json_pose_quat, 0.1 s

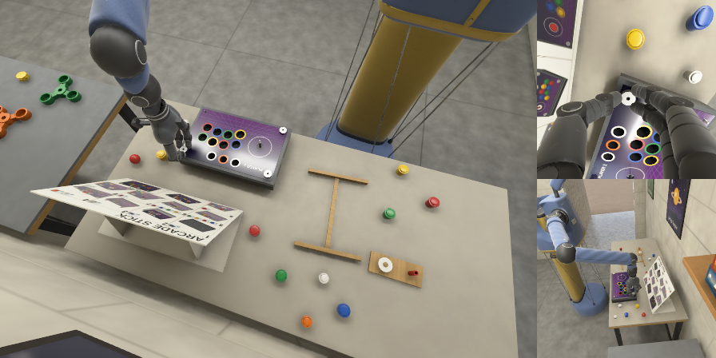R 716 -605 84, -1 0 -100, -93 -38 1, 13, tips 0 -19 175, 15 17 177, -15 17 177. Base. Camera 971 -183 765, -36 -17 -92, -40 92 -1
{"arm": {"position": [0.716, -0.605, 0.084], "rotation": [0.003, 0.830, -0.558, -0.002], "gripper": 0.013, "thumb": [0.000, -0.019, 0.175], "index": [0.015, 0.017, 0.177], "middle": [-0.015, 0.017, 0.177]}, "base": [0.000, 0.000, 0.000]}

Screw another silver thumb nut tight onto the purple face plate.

{"arm": {"position": [0.716, -0.606, 0.083], "rotation": [0.003, 0.686, -0.727, -0.001], "gripper": 0.000, "thumb": [0.000, -0.013, 0.173], "index": [0.015, 0.014, 0.176], "middle": [-0.015, 0.014, 0.176]}}
